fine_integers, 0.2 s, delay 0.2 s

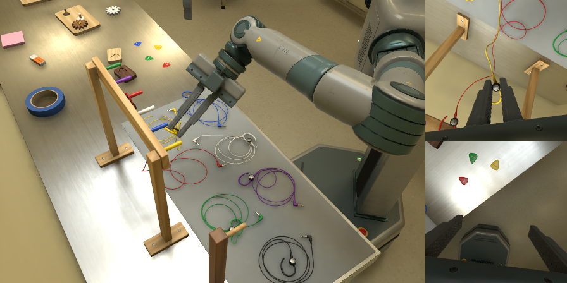R 681 -33 173, 0 0 -100, 0 -100 0, 128. L 576 532 193, 53 51 -68, -85 29 -44, 15. Camera 373 1110 847, 13 -64 -75, -98 -21 1
68133,-3336,17307,31406,-14,-52,12800,57586,53157,19298,-15103,17589,638,1546

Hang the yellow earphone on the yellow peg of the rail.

68138,-3318,17287,31407,-16,-16,12800,51405,60287,24133,-9559,16878,3660,1061
